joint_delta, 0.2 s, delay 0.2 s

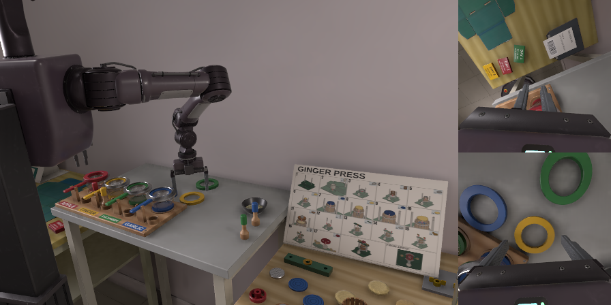R joints 85 53 -117 98 -60 -7 112, 438 -276 45, -1 0 -100, 39 -92 0, 110. L joints 99 42 -123 92 -63 6 2, 502 244 112, 0 0 -100, 68 -74 0, 24. Torso joints 916. Base. Camera -748 -776 636, 91 26 -33, 25 -97 -7

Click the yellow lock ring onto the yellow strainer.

R495498500497506496499500 L500499500499500501500500 B500500500
